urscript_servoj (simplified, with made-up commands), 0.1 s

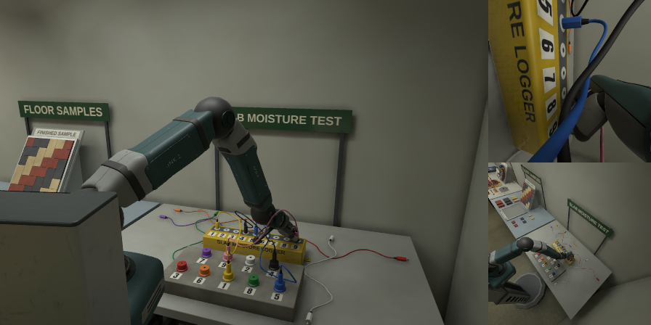R joints 36 57 96 -30 -56, 598 -412 60, 10 -69 -72, 99 10 4, 1, tips 14 35 106, 18 58 111, 6 45 63. Torso joints 728. Base. Camera -420 -315 597, 96 9 -25, 9 -100 0
servoj([0.6246, 0.9964, 1.6723, -0.5170, -0.9753])
rq_move(252)
set_thumb([0.014, 0.035, 0.106])
set_index([0.018, 0.058, 0.111])
set_middle([0.006, 0.045, 0.063])
set_torso([0.728])
set_base([0.000, 0.000, 0.0000])

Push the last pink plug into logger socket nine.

servoj([0.6240, 0.9973, 1.6727, -0.5178, -0.9756])
rq_move(234)
set_thumb([0.013, 0.030, 0.105])
set_index([0.017, 0.065, 0.111])
set_middle([0.006, 0.044, 0.063])
set_base([0.000, 0.000, 0.0003])
